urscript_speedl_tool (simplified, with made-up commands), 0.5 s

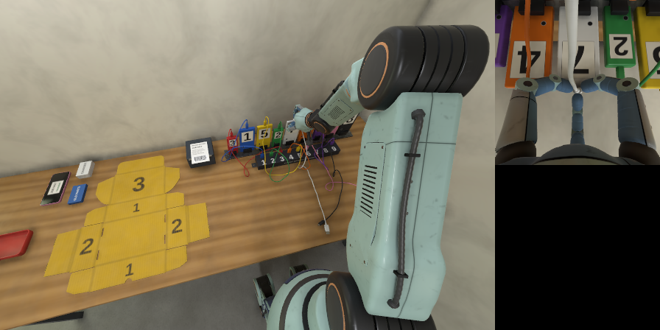R 212 573 647, -17 67 72, -92 -37 12, 15, tips 0 -15 131, 13 7 131, -15 9 132. Base. Camera 1509, 0 81 58, 100 0 0

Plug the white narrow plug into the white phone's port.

speedl(in_tool([-0.002, 0.001, -0.004, 0.00, 0.00, 0.00]), a=5)
rq_move(255)
set_thumb([0.000, 0.000, 0.000])
set_index([-0.002, -0.001, -0.002])
set_middle([0.002, -0.002, -0.001])
set_base([0.000, 0.000, 0.000])
